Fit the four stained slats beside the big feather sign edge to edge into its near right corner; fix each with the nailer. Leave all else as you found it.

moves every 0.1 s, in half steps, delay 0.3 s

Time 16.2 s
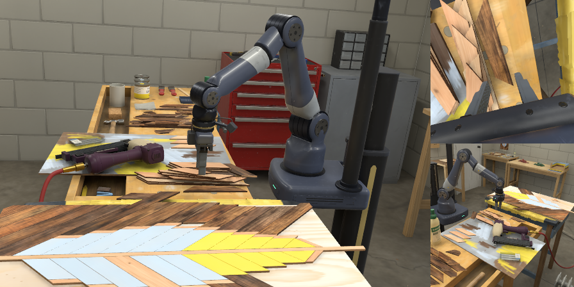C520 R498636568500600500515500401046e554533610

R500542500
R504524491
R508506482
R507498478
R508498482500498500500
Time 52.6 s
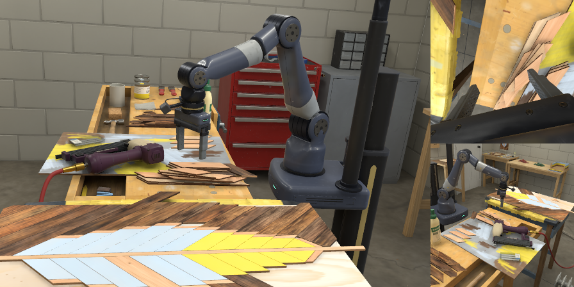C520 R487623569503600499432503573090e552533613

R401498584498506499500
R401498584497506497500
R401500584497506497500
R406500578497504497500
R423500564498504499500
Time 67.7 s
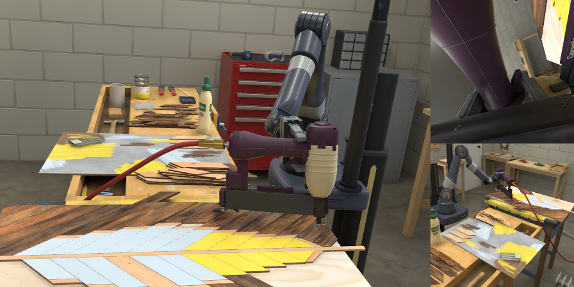C520 R555591493507500400511599501065e575528604

hold
hold
hold
R506506507
R506522509
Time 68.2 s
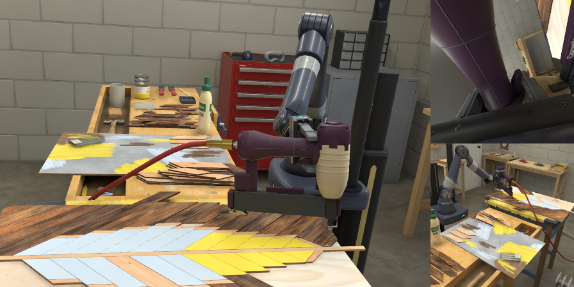C520 R560588486507500400511599500065e577529602

R506528507
R503524503503498505500
R501520504
R499526504505500503510
R500528502507500502505
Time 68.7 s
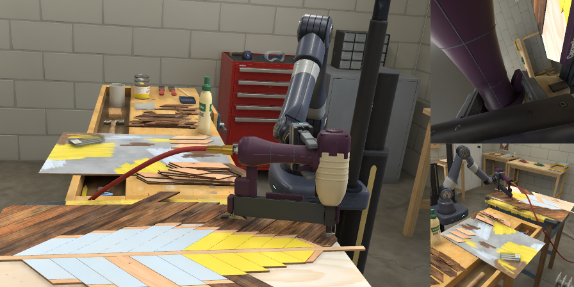C520 R561594487507500400509600501065e577530599

R500514502
R500514502504500501460
R499512502504500501490
R497516503504500501490
R497516503504502501490
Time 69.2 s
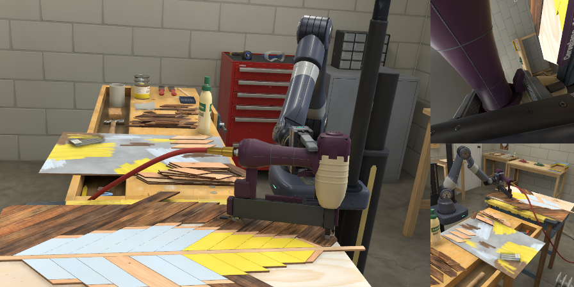C520 R561596487508501400508600501069e576531598

R499516502504502501490
hold
R499514502
R499498502502500501500
R499478502500500500500
R500460502499500502500
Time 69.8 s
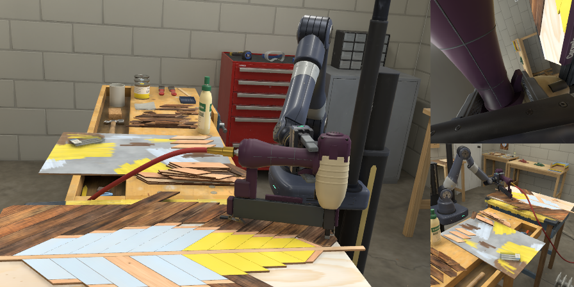C520 R561595487507500400508600501065e576530598

R500448502
R501458506
R503482503
hold
hold
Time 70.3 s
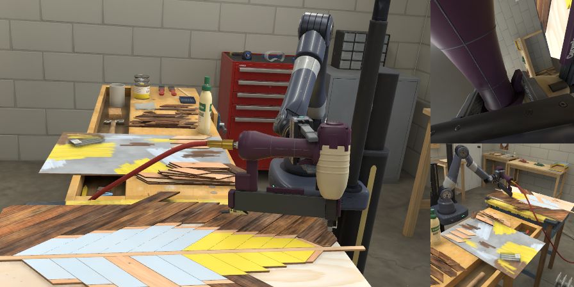C520 R560589487507500400511599501065e577528602

hold
hold
hold
hold
hold
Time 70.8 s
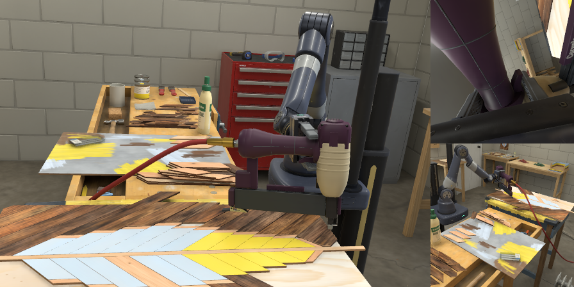C520 R560588487507500400511599501065e578528603

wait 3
R498502492508498506500
R495512481514498505500
R493518481512498505500
R497522488509498504500
R497524497507498504500
